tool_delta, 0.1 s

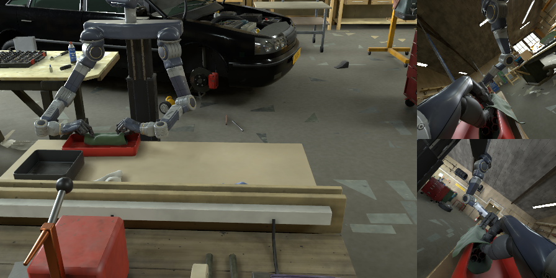R -611 868 1907, 71 70 11, 69 -72 11, 0, tips 14 38 125, 21 49 125, 7 49 125, -10 43 56, -22 42 51. L -467 858 1921, -77 62 17, 60 79 -13, 0, tips 15 -31 123, 22 -45 124, 6 -46 124, -9 -40 62, -21 -39 56. Base. Camera 1744, 0 43 90, 100 1 0

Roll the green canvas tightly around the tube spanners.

R500500500t504529487i498484493m497488493r500500500l501500500 L500503500t503477492i498509495m499511494r500500497l501499498
